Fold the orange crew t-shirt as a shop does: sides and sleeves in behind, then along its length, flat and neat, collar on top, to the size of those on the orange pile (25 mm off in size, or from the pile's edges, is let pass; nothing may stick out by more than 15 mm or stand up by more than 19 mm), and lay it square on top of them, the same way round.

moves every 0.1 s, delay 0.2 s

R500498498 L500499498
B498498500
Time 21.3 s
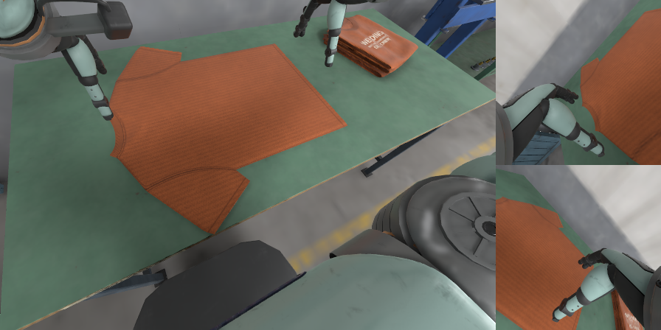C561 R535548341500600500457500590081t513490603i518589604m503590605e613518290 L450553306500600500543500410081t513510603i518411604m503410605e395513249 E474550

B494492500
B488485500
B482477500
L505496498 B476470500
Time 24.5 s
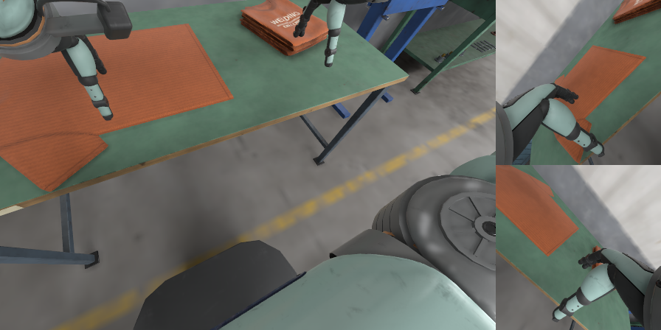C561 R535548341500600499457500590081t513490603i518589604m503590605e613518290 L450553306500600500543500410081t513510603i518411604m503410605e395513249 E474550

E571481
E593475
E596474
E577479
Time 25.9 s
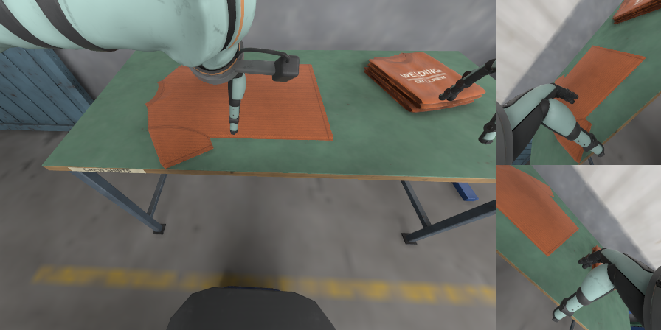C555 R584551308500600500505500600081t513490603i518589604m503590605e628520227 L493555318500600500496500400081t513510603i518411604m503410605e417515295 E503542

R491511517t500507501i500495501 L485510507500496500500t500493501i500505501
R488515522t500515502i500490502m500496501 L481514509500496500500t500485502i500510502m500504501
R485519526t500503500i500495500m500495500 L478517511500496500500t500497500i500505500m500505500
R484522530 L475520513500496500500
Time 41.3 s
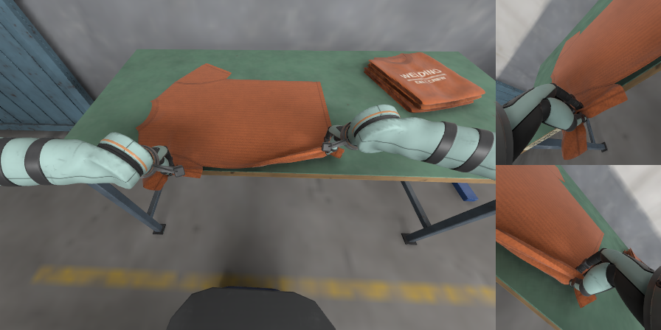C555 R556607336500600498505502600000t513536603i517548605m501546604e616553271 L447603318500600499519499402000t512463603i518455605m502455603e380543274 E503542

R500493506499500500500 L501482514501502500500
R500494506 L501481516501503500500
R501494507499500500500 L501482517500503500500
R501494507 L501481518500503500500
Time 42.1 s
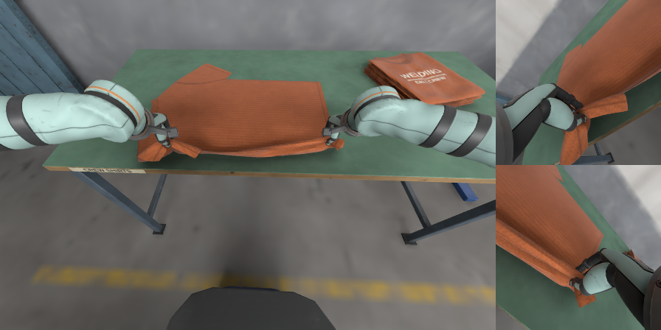C555 R557603342500600495505505600000t513538602i517548605m501546604e614551274 L447589332500600499510499401000t512463602i518455605m502455603e382538276 E503542

R500495507498500500500 L501487517500503500500
R501495507 L501488519501503500500
R501495508499500500500 L501487521501503500500
R500495509498500501500 L501487522500503500500
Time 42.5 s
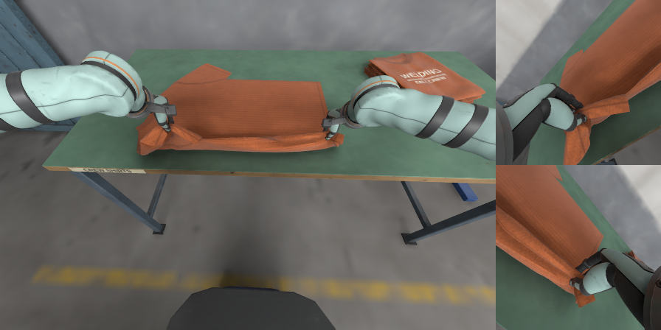C555 R557602346500600492505508600000t513538602i517548605m501546604e612550276 L448584340500600499506499400000t512463602i518455605m502455603e385537279 E503542

R500495509 L501488522501503500500m502511494e510498510
R501495509499500500500 L501489521501503500500
R500495507498501500500 L502489519501503500500
R500495506498500500500 L501490517501503500500m503511495
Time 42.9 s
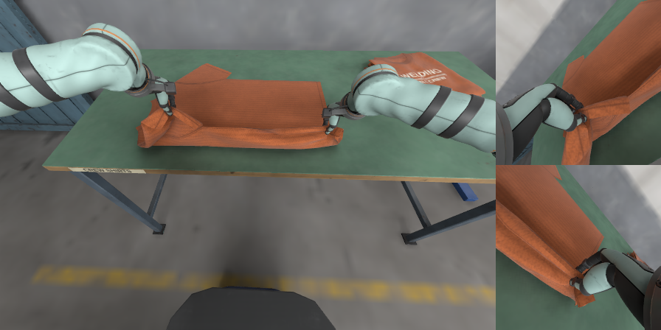C555 R557600350499599489505511599000t513538602i517548605m501545604e609550278 L448578352500600499501499400000t512463602i518455605m501455603e388536283 E503542

R501496506498500500500 L501492514500503500500
R501497504 L500494510500503500500
R500498502499500500500 L500496506501503500500t507466477
L500497502
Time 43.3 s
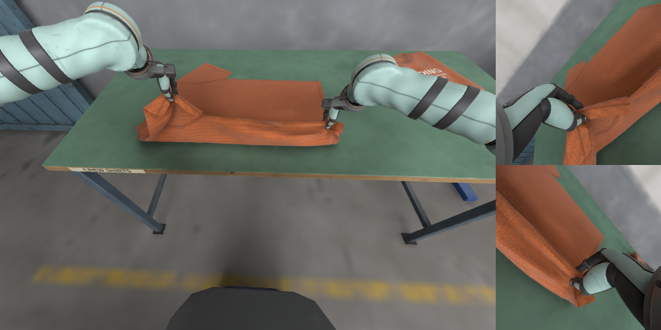C555 R557599353499599486505514599000t513538602i517548605m501545604e607550280 L449576358500600499497499400000t512463603i518455605m501456604e392536286 E503542

hold
hold
hold
hold
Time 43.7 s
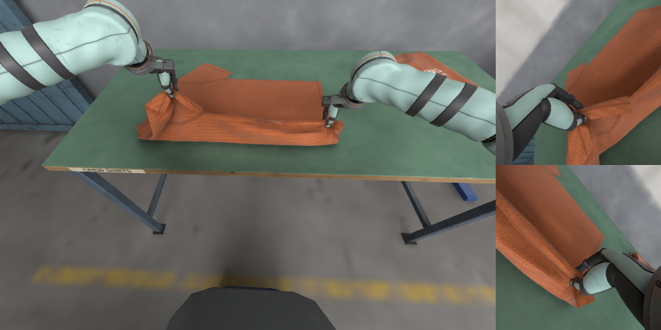C555 R557599354499599486505514599000t513538602i517548605m501545604e607550280 L449575359500600500495500400000t512463603i518455605m501455604e392537286 E503542

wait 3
R500498499499500500500 L500499500500502500500
R500499500498500500500 L501500502500503500500
R500500501498500500500 L501502506500503500500
R501500502498500500500 L500504509500503500500
R501500503498500500500 L501506511500504500500
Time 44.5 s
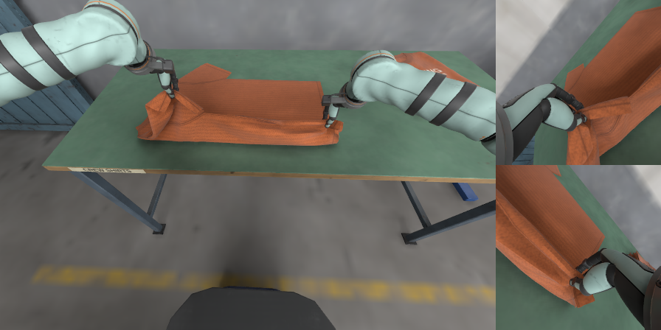C555 R557599354499599484505516599000t513538602i517548605m501545604e606550281 L449576360500600500492500400000t512463603i518455605m501455604e392538286 E503542

R501501503498500500500 L501507513500504500500
R501501503 L501508515501503500500
R501501503499500500500 L501509515501503500500
R501501503498500500500 L502509515501503500500
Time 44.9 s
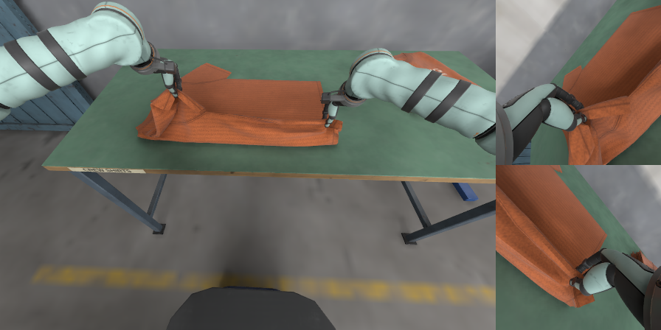C555 R558600355499598481505519598000t513538602i517548605m501545604e604550282 L449579366500600499487499401000t512463603i518455605m501455604e395541289 E503542

R501502503498500499500 L501510516500503500500
R501502502498500499500 L501510515500503500500
R501502502 L502510513501503500500
R501502501499500500500 L501510511501504500500
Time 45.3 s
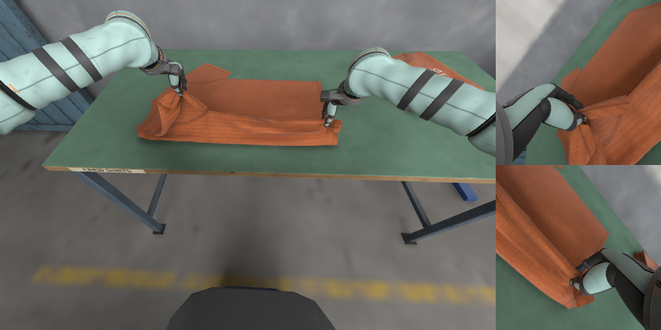C555 R558601357499598478505522597000t513538602i517548605m501545604e602551284 L450584374500600499482499402000t512463603i518455605m501455604e400545292 E503542

R501502500498500500500 L501509510501504500500
R501502499498500500500 L501509508
R501502499 L500510506500502500500
R500503499499500500500 L501511506500503500500
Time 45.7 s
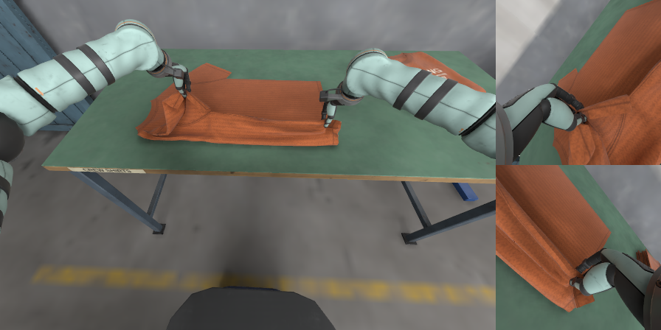C555 R559603358499597475505525597000t513538602i517548605m501545604e601552284 L450590380500600500477500403000t512463603i518455605m501455604e404548295 E503542

R500503499498500500500 L501512506
R501503499498500500500 L501513506501502500500
R501504499498500501500 L500514505501502500500
R500504499 L501514505500502500500
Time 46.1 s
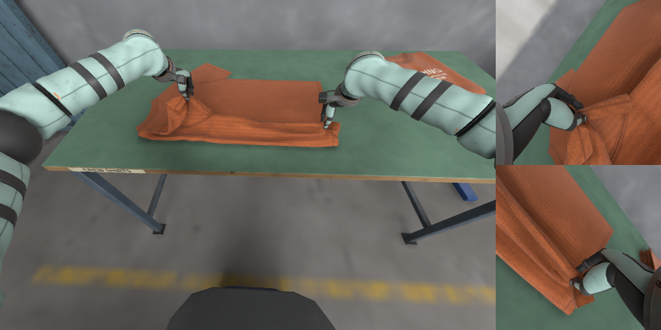C555 R559605358499596472505528596000t513538602i517548605m501545604e600552285 L450596383500600500473500404000t512463603i518455605m501455604e407552296 E503542

R500504499499500500500 L501514505500502500500
R501504499498500500500 L501513504501502500500
R501503499498500500500 L500513504501502500500
R500503499 L500512503500503500500
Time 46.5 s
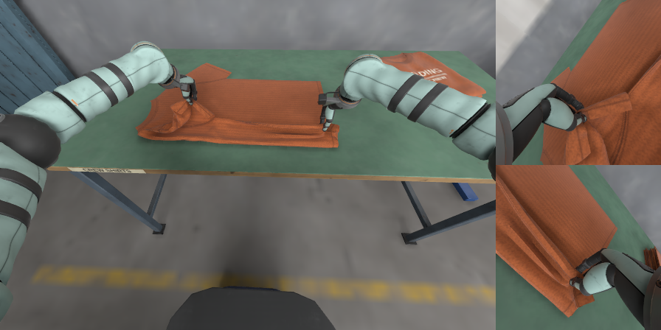C555 R559608358499595470505530595000t513538602i517548605m501545604e599554285 L451602385500600500471500404000t512463603i518455605m501455604e410556297 E503542

R500503498498500500500 L500510502
R500502498 L501508502500502500500
R500501499499500500500 L500506501500502500500
R500501499498500500500 L500504500501503500500
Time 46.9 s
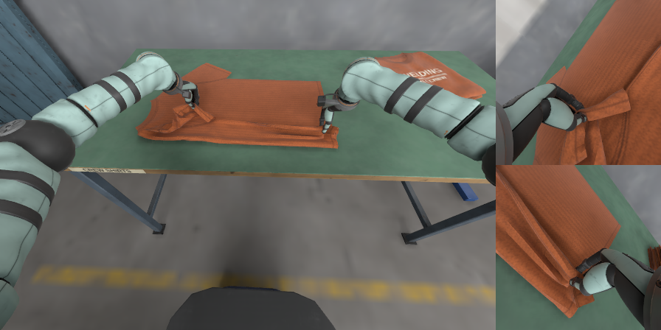C555 R559609358498595468505533594000t513538602i517548605m501545604e598555286 L451608387500600500468500405000t512463603i518455605m501455604e414559298 E503542

L500502500
L500500499500501500500
hold
hold
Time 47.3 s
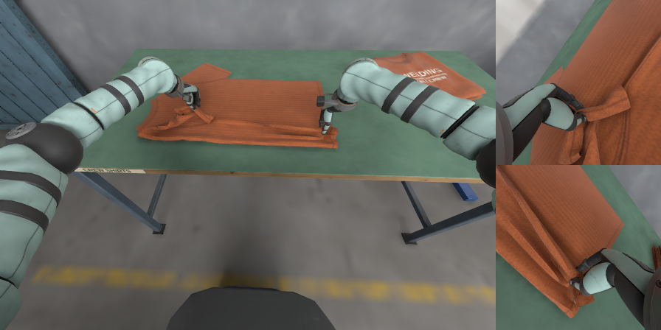C555 R559610358498594466505534594000t513538602i517548605m501545604e597555286 L451610388500600500464500407000t512463603i518455605m501455604e415560298 E503542

hold
hold
L500498497
hold
hold
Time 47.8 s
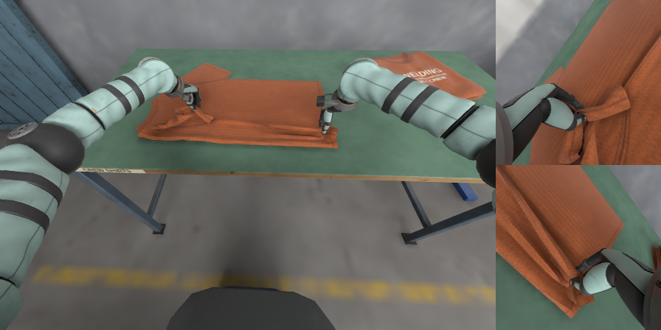C555 R559610358498594466505534594000t513538602i517548605m501545604e597555286 L451610388500600500464500407000t512463603i518455605m501455604e415560298 E503542

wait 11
Rt505531480i499474486 Lt507468479i498524486
R501498499501500500500t503520490i499482492m503494497 Lt504479489i498516492m503506497
Rt500499499i500497498m503502500 Lt502500499i499500499m502497500
R500498499502500500500t499492502i500500499m502503501 Lt501507502i500496500m502497501
Rt498485502i499506500m502509501 L500498499t501514502i499490500m501491501
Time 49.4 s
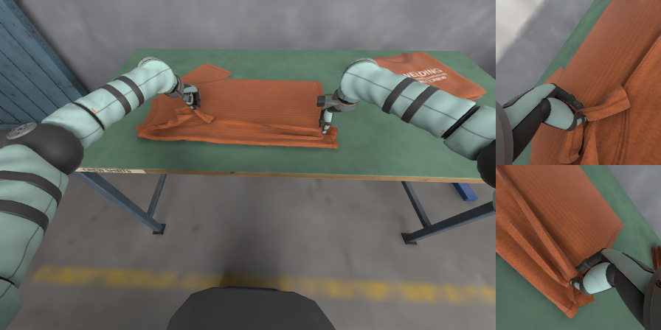C555 R560610358498594466505534594000t514538603i519549606m502547604e598555286 L451610388500600500464500407000t512463603i519455605m502454604e414560298 E503542

R500498500501500500500t499489502i499503500m501505501 Lt501510502i499495500m501495501
R500498500502500500500t500488500i500508500m501508500 L500498499t500511500i499492500m501492500
Rt500497500i500502500m500502500 Lt500503500i500498500m500498500
R500497499501500500500t500494500i500506500m500506500 L500498499t500506500i500494500m500494500
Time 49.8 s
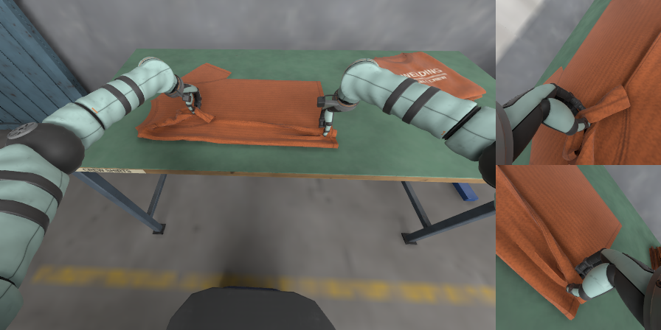C555 R560610358498595469505531595016t513525605i517553605m504554605e598555286 L451610388500600500464500407016t513475605i517447605m504447605e415560298 E503542

R500497500502500500500t500499500i500502500m499502500 Lt500502500i500498500m500497500
R500497501t500494500i500507500m500507500 L500497499t500507500i500492500m500492500
R500498501501500500500t500498500i500502500m500502500 L500497499t500502500i500498500m500498500
R500497501502500500500t500493500i500507500m500507500 L500498500t500507500i500493500m500494500
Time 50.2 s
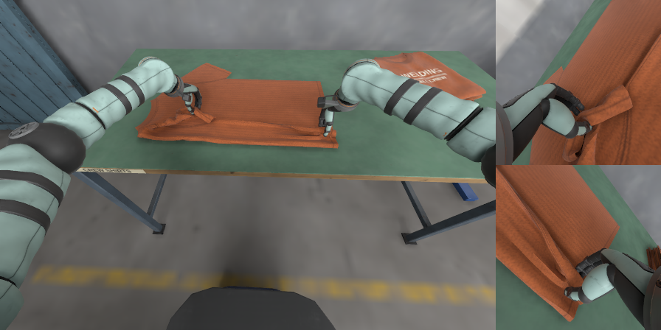C555 R560610359499596471505529596025t513520604i518558605m503558605e599555285 L451610389500600500464500407025t513480604i517442605m504442605e415560298 E503542

Rt500498500i500502500m500502500 L500498500t500502500i500498500m500498500
R500497500501500500500t500493500i500507500m500507500 Lt500507500i500493500m500493500
R500497501502500500500 L500497499
R500495503503500499500 L500495500t500505500
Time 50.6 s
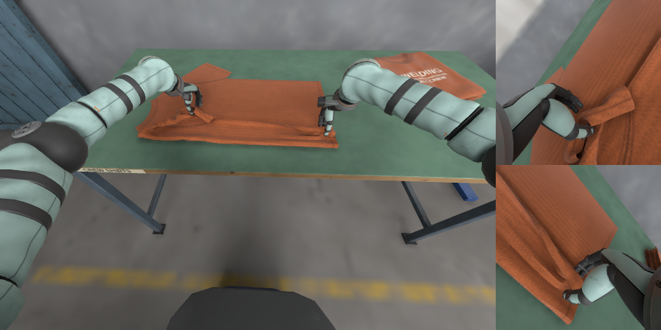C555 R560609360498596473505527596036t512516604i518564605m504564605e599555285 L451610389500600500464500407035t512485604i517436605m504436605e416560299 E503542

R500494504504500499500 L500493501m500498500
R500492506504500500500 L500491502
R501489508504500500500 L501488502
R501487510504500500500e494494505 L501486502
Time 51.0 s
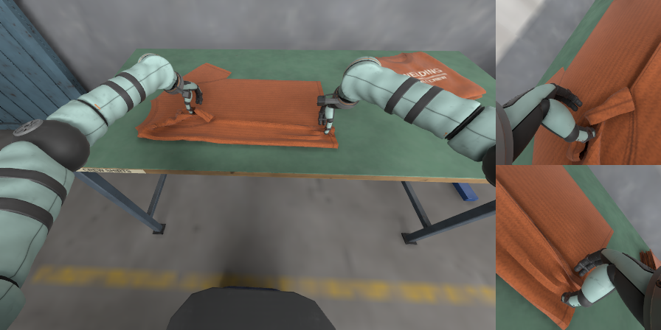C555 R560607362499597478505522597044t512511604i518568605m504568605e599555286 L451608391500600500464500407044t512489604i517432605m503432605e418559300 E503542

R500486511504500500500 L500485502
R500485511504500500500 L500484501
R500485510505500500500 L500484500
R500484510505500500500 L500483499
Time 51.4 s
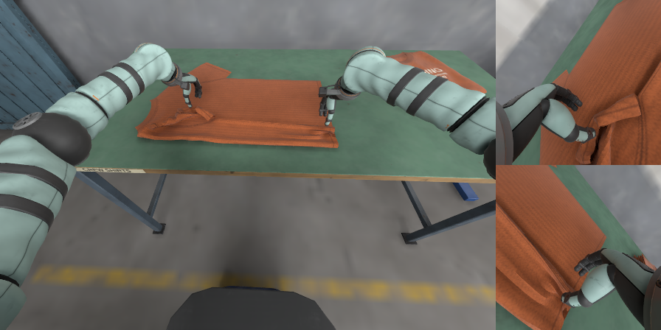C555 R560602368499599483505517598044t512511604i518568605m504568605e597552287 L451602392500600500464500407044t512489604i517432605m503432605e420556300 E503542

R501483511505500500500 L500482498
R501482512505500499500 L500482497
R501481512505500499500 L500481498
R500481511505500500500 L500481498
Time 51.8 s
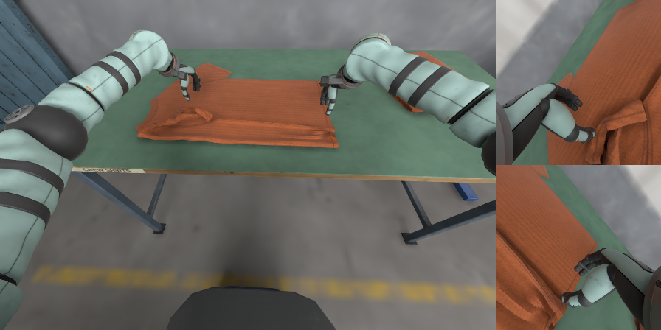C555 R560595374500600491505509599044t512511604i518568605m504568605e595550288 L451595393500600500464500407044t512489604i517432605m503432605e419553301 E503542

R500483510505500500500 L500482497
R500486507505500500500 L500486497
R500490503504500500500 L500490498
hold
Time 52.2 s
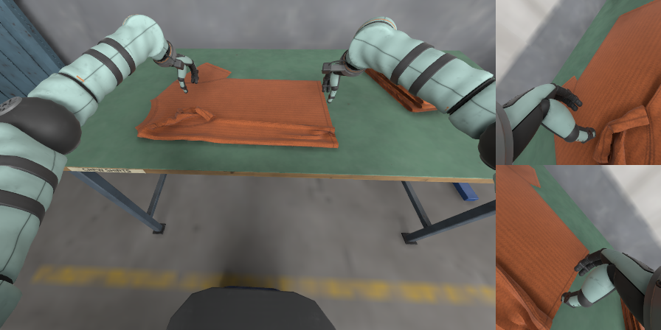C555 R561589379500600498505502600044t512511604i518568605m504568605e593548289 L451588392500600500464500407044t512489604i517432605m503432605e419550301 E503542

R500497499
hold
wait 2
L499498497
R499499497 L498498496e501497500 B501500499
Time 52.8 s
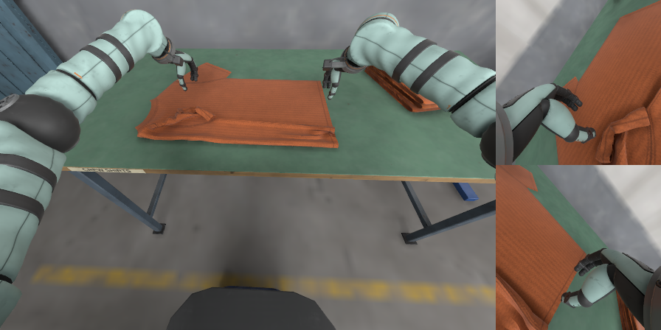C555 R561587379500600499505501600044t512511604i518568605m504568605e593547289 L451588393500600500464500407044t512489604i517432605m503432605e419549301 E503542

R498499497 L497498495 B502500498
R497499497 L497498494 B503499498
R496499496 L496499493500499500500 B504499498
R495498495501499500500 L496498492 B505499497
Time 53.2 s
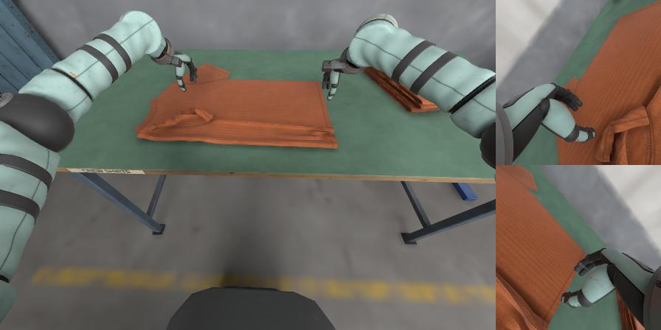C555 R560588379500600499505501600044t512511604i518568605m504568605e594547289 L450588392500600500464500407044t512489604i517432605m503432605e417549300 E503542

R494498494 L494498492 B506499496
R494498494 L493498490500499500500 B507499496
R493499493500499500500 L493498489 B507499496
R492499492 L492499489 B508499495
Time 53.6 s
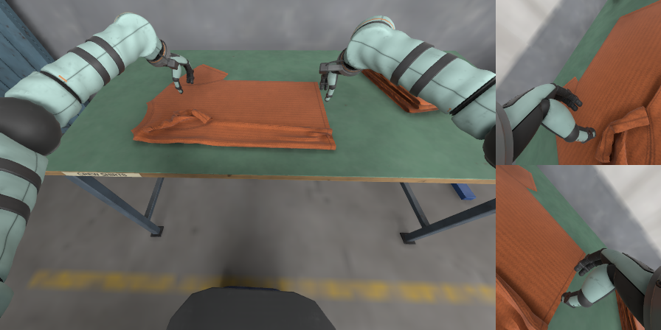C555 R557588377500600500504500600044t512511604i518568605m504568605e594547289 L447588388500600500466500406044t512489604i517432605m503432605e411549298 E503542

R491498492500499500500 L491498487500499500500 B509498495
R491498492 L490498487 B510498494
R491498491500499500500 L490499486499499500500 B510498493
R490498490500498500500 L490498485499498499500 B511498493
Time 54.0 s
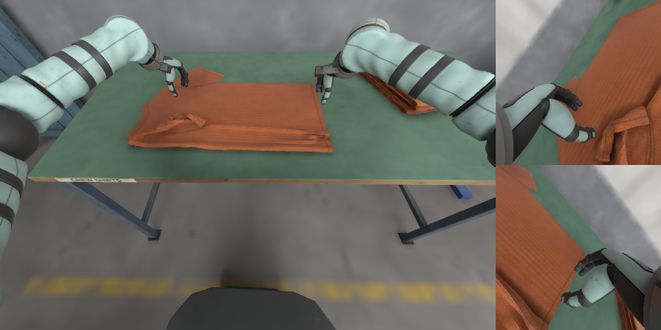C555 R554588374500600500503500600044t512511604i518568605m504568605e595547288 L443588384499600500467500406044t512489604i517432605m503432605e404549295 E503542

R489498490 L489498484 B512498493
R488498490499498500500 L488498483500499500500 B512498493
R487498489 L488498483500498500500 B513498492
R488498488500498500500 L487498482500498500500 B514498491
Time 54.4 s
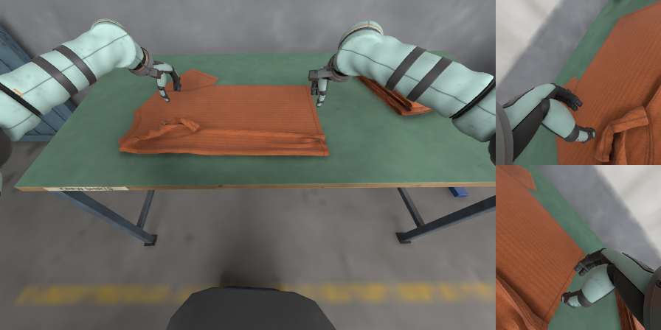C555 R549588370500600500500500600044t512511604i518568605m504568605e596547288 L438588377500600500469500405044t512489604i517432605m503432605e396548290 E503542

R488499488 L487498481 B514498491
R487499487500498500500 L487499481500499500500 B514498491
R486498486 L487498480500498500500 B515497491
R487499486500498500500 L486498479499498500500 B515497491
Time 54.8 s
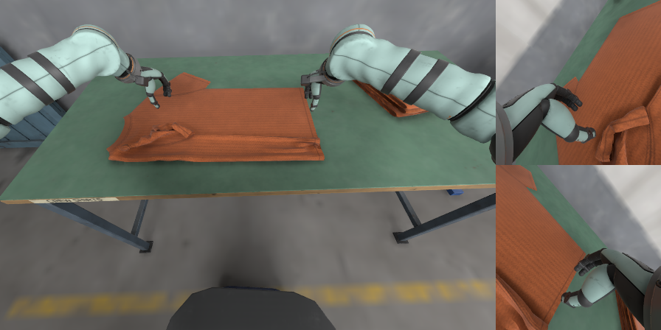C555 R542588365501600500497500600044t512511604i518568605m504568605e595547287 L432588369500600501472501404044t512489604i517432605m503432605e388547282 E503542

R487499487 L486499479499498500500 B515497491
R486499486500498501500 L486499478500498500500 B516497490
R486498485500497500500 L486498478500498500500 B517497490
R486499485 L486498478499498500500 B517498490
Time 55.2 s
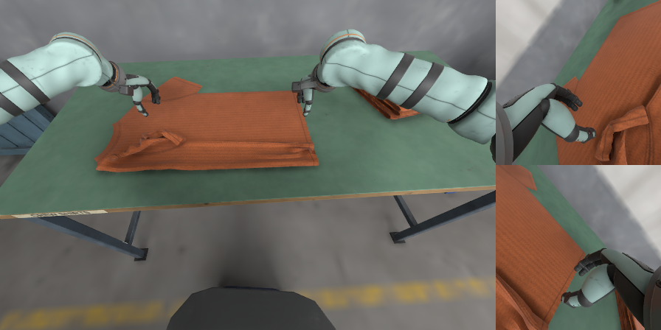C555 R537588360500600500495500600044t512511604i518568605m504568605e596547288 L426588361500600501474501403044t512489604i517432605m503432605e381544275 E503542

R486499485499498501500 L486498477499498500500 B516498489
R486498485 L486499477500498500500 B516497489
R486497484500498500500 L487498476500498500500 B517497490
R487498484500497500500 L487497476499498500500 B517497490
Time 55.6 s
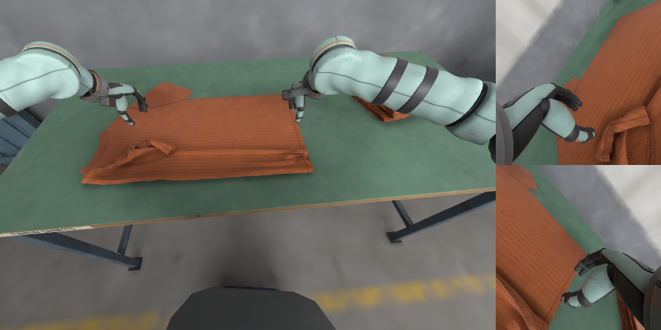C555 R530588354500600500492500600044t512511604i518568605m504568605e595546288 L420588351500600500478500403044t512489604i517432605m503432605e375540265 E503542

R487499485 L487499477499498500500 B517497489
R486499485500498500500 L487499477500498500500 B517497489
R486499484500498500500 L487498476500498500500 B517497490
R487499484500498500500e495496503 L488498476499498500500 B516497490
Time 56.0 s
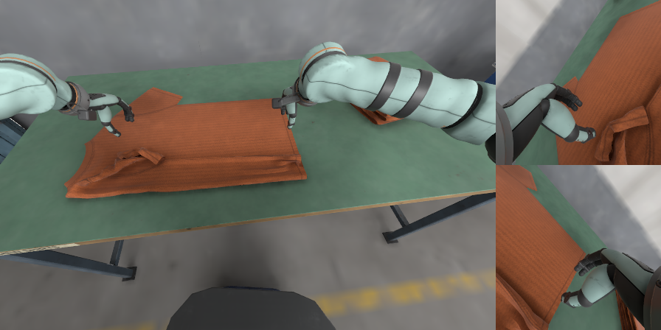C555 R523588346500600500488500599044t512511604i518568605m504568605e593546289 L413588340500600500481500402044t512489604i517432605m503432605e370535253 E503542

R488498484500498500500 L488498476499498500500 B516497490
R488498484500498500500 L488498477500498500500 B516497490
R488498485500498500500 L489498477500498500500 B516497490
R489499485500498500500 L490498478500498500500 B516498490
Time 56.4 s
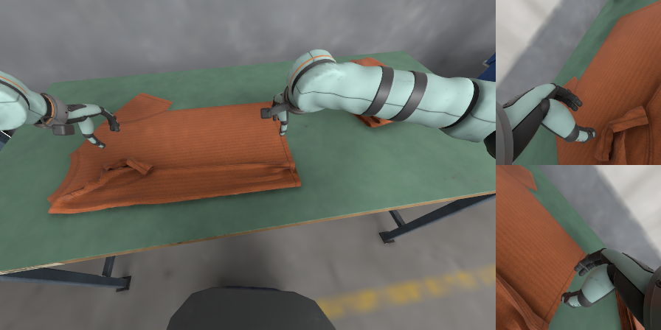C555 R517588340501600500485500599044t512511604i518568605m504568605e591544290 L407588330500600500484500401044t512489604i517432605m503432605e369528243 E503542

R489499485500498501500 L490498478 B515498491
R489498486500498500500 L489499478499498500500 B515497491
R490498485500498500500 L490498479 B514497491
R491499486499498500500 L492498480500498500500 B514498491
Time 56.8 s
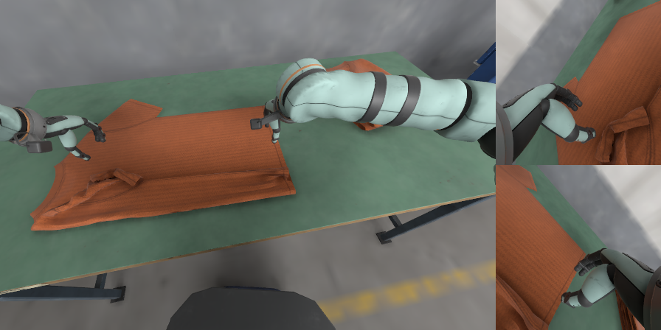C555 R513587335501600500482500598044t512511604i518568605m504568605e590543292 L403588322500600500487500401044t512489604i517432605m503432605e371520234 E503542

R491499486 L492498480 B513498492
R490498487500498500500 L491498481500499500500 B513498492
R491498488 L492499482499499500500 B512498493
R493498488 L493498483499498500500 B511498493
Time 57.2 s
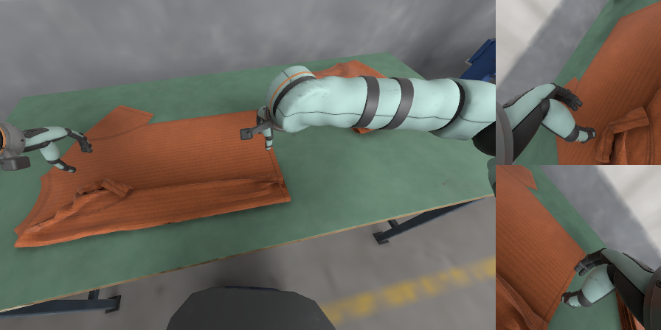C555 R508588329501600500479500598044t512511604i518568605m504568605e587542293 L399587314500600500489500401044t512489604i517432605m503432605e373513226 E503542

R493498489500499500500 L494498484e503495488 B511498493
R494498489500498501500 L495498484500499500500 B510498494
R494499490 L495499486500499500500 B509498495
R495499491500499500500 L495498487 B508499495
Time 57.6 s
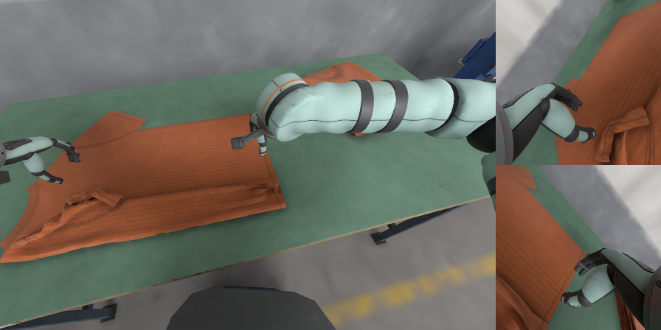C555 R504588325500600500478500597044t512511604i518568605m504568605e585542294 L396588307500600500491500400044t512489604i517432605m503432605e376510220 E503542

R495498491 L496498488500499500500 B508499495
R495498492500499500500 L496498489 B507499495
R496499493 L497498490500499501500 B506499496
R498499494500499500500 L498498491 B505499497
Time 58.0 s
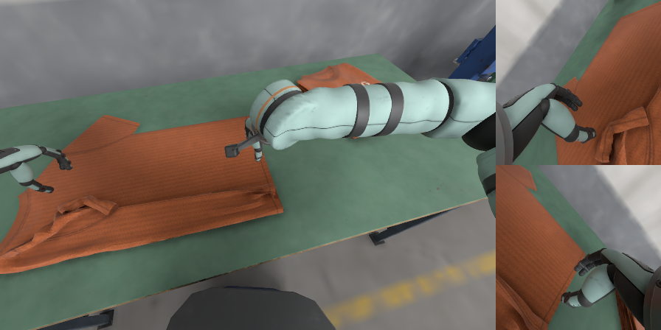C555 R502588321500600500476500597044t512511604i518568605m504568605e583541295 L393588302500600500492500400044t512489604i517432605m503432605e378507216 E503542

R498498495 L498498493 B505499498
R498498495 L499498494 B504499498
R499499496 L499499495 B502500498
L499498496500499500500 B501500499
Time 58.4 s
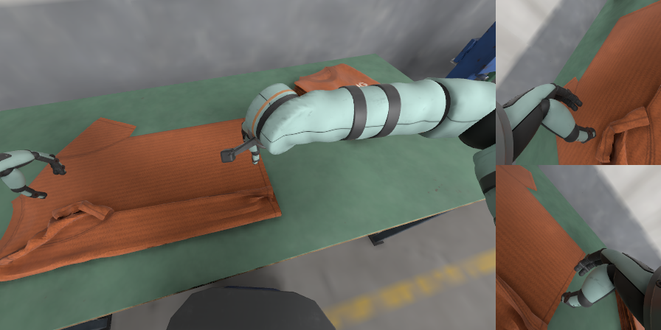C555 R500588320500600500475500597044t512511604i518568605m504568605e581541295 L392588299500600500493500400044t512489604i517432605m503432605e379506214 E503542

R500498497
hold
hold
hold
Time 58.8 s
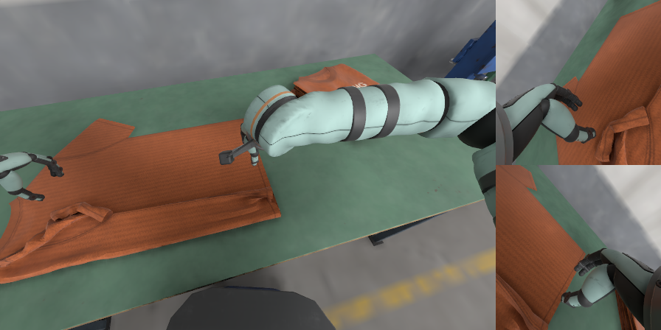C555 R500588319500600500475500597044t512511604i518568605m504568605e581541295 L392588299500600500494500400044t512489604i517432605m503432605e380505213 E503542

E504500
E522505
E552512
E583519
E603523
